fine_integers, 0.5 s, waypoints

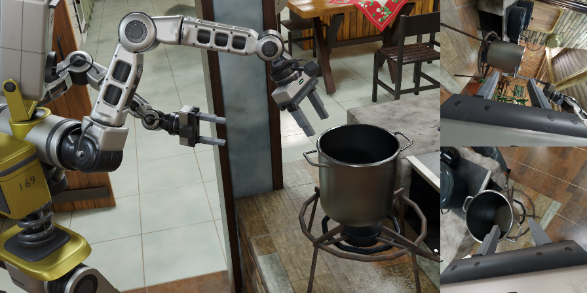R 357 -635 507, 15 -45 -88, -98 3 -18, 60. L 413 -314 390, 30 -95 -13, 4 -12 99, 60. Camera -573 -1070 1016, 69 54 -48, 57 -82 -10
35698,-63488,50713,19490,-20947,6552,6034,41288,-31426,39043,16837,2624,2241,6036

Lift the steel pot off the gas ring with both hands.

39891,-73096,39950,24109,-13518,8117,6034,41242,-31530,39076,16787,2609,2259,6036
